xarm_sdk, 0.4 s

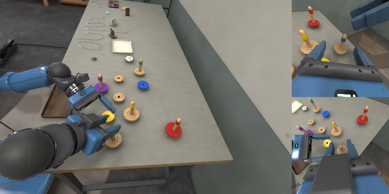R 630 40 157, 40 68 -61, 86 -51 0, 42. L 589 95 93, 80 -46 -39, -50 -87 0, 88. Camera 705 -186 558, 4 67 -74, 99 9 14
right.set_servo_cartesian([630.5, 40.1, 157.3, 179.7, -52.3, 59.9])
right.set_gripper_position(381)
left.set_servo_cartesian([589.3, 95.2, 93.3, 179.8, -66.9, -29.8])
left.set_gripper_position(800)

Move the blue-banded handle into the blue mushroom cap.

right.set_servo_cartesian([620.5, 36.9, 143.6, 180.1, -52.1, 59.9])
left.set_servo_cartesian([578.5, 89.5, 77.7, 180.0, -67.0, -30.0])
